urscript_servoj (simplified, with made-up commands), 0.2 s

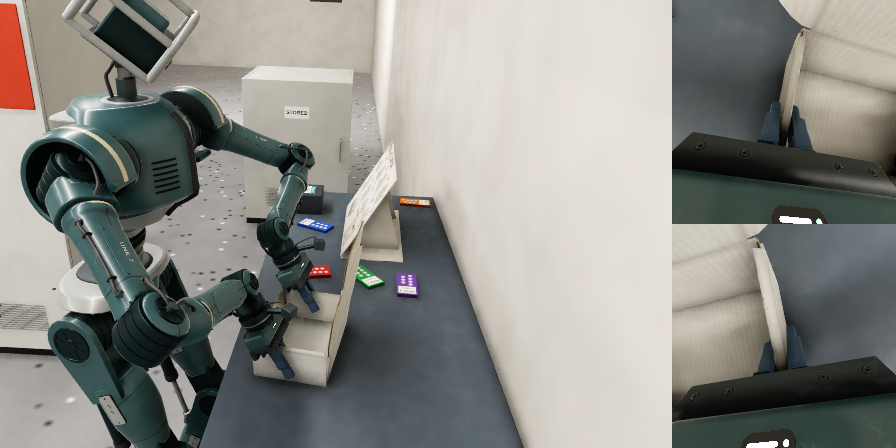R joints 58 37 -103 117 -160 77 -83, 394 -115 27, 50 -1 -87, -1 -100 0, 9. L joints 61 38 -104 120 -159 76 -84, 396 113 45, 51 -2 -86, -2 -100 2, 12. Torso joints 445. Base. Camera 627 -982 753, -15 90 -40, 98 18 4
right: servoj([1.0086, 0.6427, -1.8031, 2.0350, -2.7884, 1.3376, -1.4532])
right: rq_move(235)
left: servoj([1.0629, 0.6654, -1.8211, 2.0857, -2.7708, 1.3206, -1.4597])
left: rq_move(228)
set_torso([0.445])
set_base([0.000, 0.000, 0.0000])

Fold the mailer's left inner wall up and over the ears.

right: servoj([0.9967, 0.6425, -1.8171, 2.0279, -2.8308, 1.3383, -1.4411])
right: rq_move(255)
left: servoj([1.0682, 0.6676, -1.8185, 2.0829, -2.7555, 1.3196, -1.4694])
left: rq_move(242)
set_base([0.000, 0.000, -0.0001])
